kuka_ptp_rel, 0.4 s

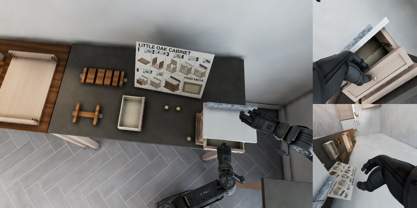R joints 29 76 -14 124 82 -40 -34, 522 -272 1312, 71 0 -71, 35 87 35, 30, tips 12 18 104, 20 61 105, 5 60 105, -8 34 56, -18 33 50. L joints 36 -8 -84 81 -28 -64 77, 443 -237 1017, 45 -23 -87, -80 33 -50, 8, tips 14 -25 104, 21 -45 106, 6 -46 106, -9 -36 47, -18 -35 42. Torso joints 914. Base. Camera 416 137 2087, 32 -11 -94, -31 -95 1

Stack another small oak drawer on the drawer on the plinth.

R: PTP_REL {A1 0.14, A2 -0.10, A3 -0.06, A4 -0.06, A5 0.00, A6 -0.12, A7 -0.03}
R: GRIP(30.7)
L: PTP_REL {A1 1.38, A2 -0.16, A3 -1.17, A4 -0.59, A5 1.02, A6 -0.24, A7 1.26}
L: GRIP(0.0)
